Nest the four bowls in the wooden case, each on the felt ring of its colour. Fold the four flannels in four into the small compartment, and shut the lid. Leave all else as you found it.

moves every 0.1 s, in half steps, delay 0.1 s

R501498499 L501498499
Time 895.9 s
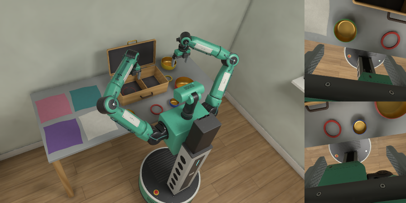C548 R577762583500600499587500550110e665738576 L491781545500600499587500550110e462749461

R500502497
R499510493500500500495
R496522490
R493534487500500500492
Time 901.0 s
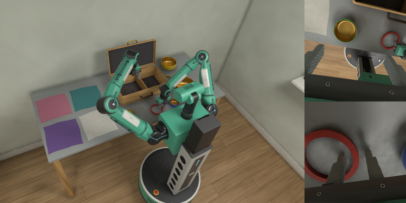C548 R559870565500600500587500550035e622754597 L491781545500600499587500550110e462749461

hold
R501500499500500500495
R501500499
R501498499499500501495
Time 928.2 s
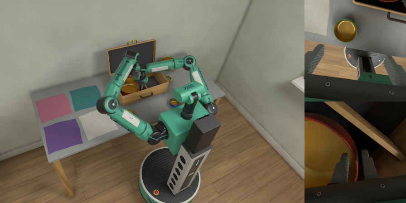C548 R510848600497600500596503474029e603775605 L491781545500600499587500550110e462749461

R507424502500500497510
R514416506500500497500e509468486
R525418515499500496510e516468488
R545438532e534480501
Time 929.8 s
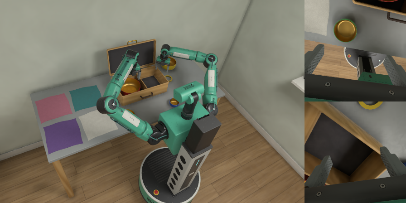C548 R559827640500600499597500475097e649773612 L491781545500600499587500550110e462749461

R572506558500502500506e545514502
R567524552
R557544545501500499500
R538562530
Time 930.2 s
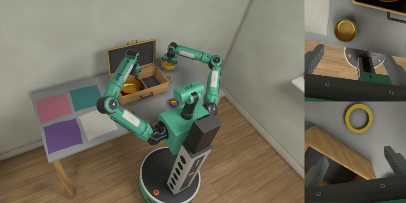C548 R574833652500600499597500474103e659778613 L491781545500600499587500550110e462749461

R519568515
R506562503
R501550499e498516507
R500534497
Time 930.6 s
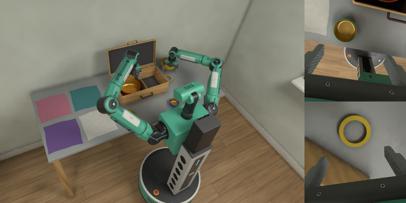C548 R576847654501600499597499474103e661783615 L491781546500600499587500550110e462749461

R500520497
hold
hold
hold
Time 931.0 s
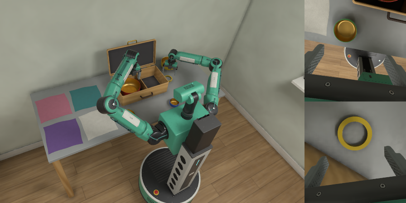C548 R576849654501600500597499474103e661784615 L491781546500600499587500550110e462749461

hold
hold
R500498497
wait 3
R500502500
R501508501
R504518504
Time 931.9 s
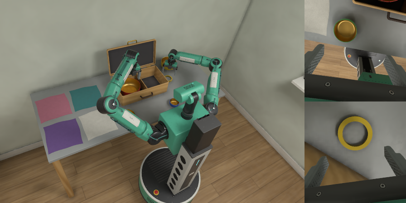C548 R576850654501600500597499474103e660785615 L491781546500600499587500550110e462749461

R507528507
R508536509
R507544510501500501497
R505550509
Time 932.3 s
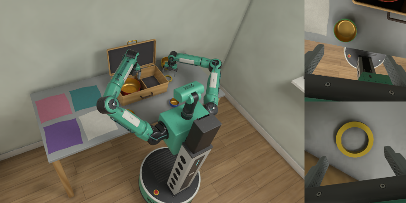C548 R578859656500600500597500474103e661789617 L491781546500600499587500550110e462749461

R505548506
R504542502500500500500e494514505
R501532499
R500520497
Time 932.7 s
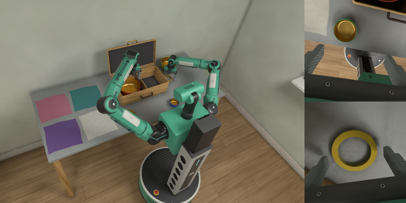C548 R578868657500600500597500474100e660792618 L491781546500600499587500550110e462749461

R500512497
R501504499
R501500499
hold
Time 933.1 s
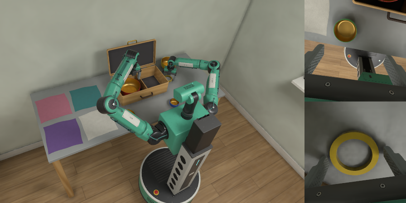C548 R578870657500600500597500474100e660793618 L491781546500600499587500550110e462749461

hold
R501498499500500500497
hold
R500498500500500500497
hold
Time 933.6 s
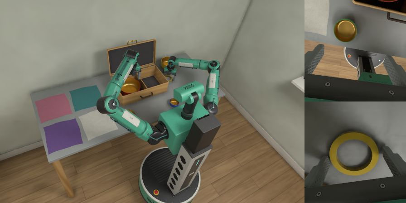C548 R578870657500600500597500474094e660793618 L491781546500600499587500550110e462749461

R500498497500500500497
hold
R500498497500500500497
hold
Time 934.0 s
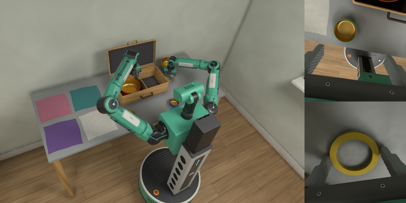C548 R578870657500600500597500474088e660793618 L491781546500600499587500550110e462749461

R501498499500500500497
hold
R501498499500500500497
hold
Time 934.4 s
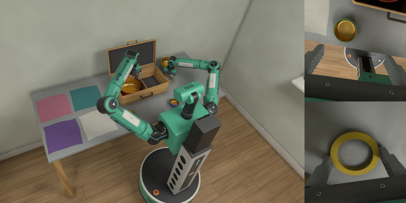C548 R578870657500600499597500474085e660793618 L491781546500600499587500550110e462749461

hold
hold
R500492497
R500486497500500500497
R499474499500500500496
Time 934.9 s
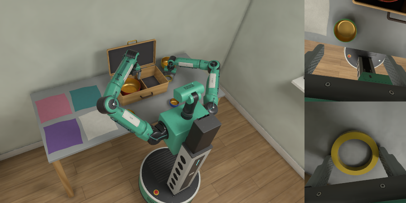C548 R578869657500600499597499474082e660793618 L491781546500600499587500550110e462749461

R499464499501500501509
R500454497501500501497
R500444497
R500432497500500500497e493472493
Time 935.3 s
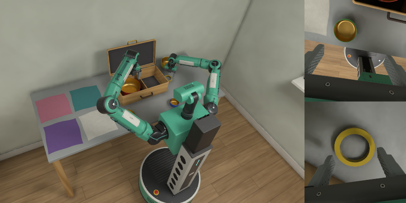C548 R578860657500600500597500474078e661789617 L491781546500600499587500550110e462749461

R500426497e492468491
R500450497500500500497
hold
R500498500499500499497
